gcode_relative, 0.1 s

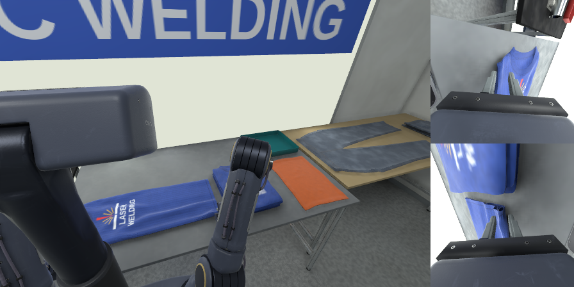R 381 -321 846, 69 1 -73, -73 0 -69, 26. L 378 297 846, 69 1 -72, 72 0 69, 27. Base. Camera -175 -94 1614, 80 -28 -54, -31 -95 3

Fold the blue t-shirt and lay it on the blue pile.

T1 G91 G1 X-5.2 Y0.3 Z3.4 A-0.1 B0.4 C0.0 S26.4
T2 G91 G1 X-5.1 Y0.1 Z3.0 A0.0 B0.5 C0.0 S26.7
